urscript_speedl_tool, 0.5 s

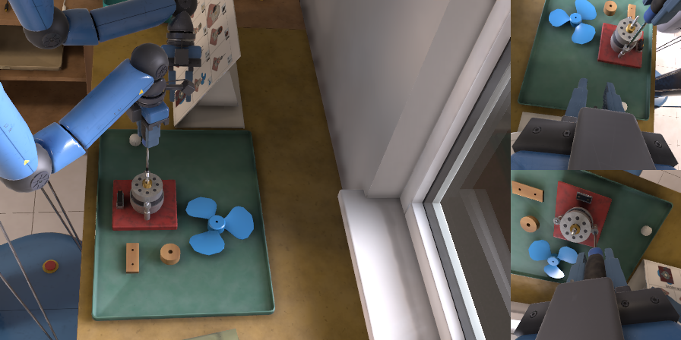R -89 1187 1045, 0 100 0, -55 0 84, 28. L -27 1210 1201, 7 74 -66, -100 0 -10, 28. Base. Camera 1399, 10 77 63, 99 -13 0

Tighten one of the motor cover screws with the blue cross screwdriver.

speedl(in_tool([-0.001, -0.003, 0.008, 0.00, 0.00, 1.70]), a=5) # right
rq_move(255) # right
speedl(in_tool([0.000, 0.000, 0.000, 0.00, 0.00, 0.00]), a=5) # left
rq_move(180) # left
set_base([0.000, 0.000, 0.000])
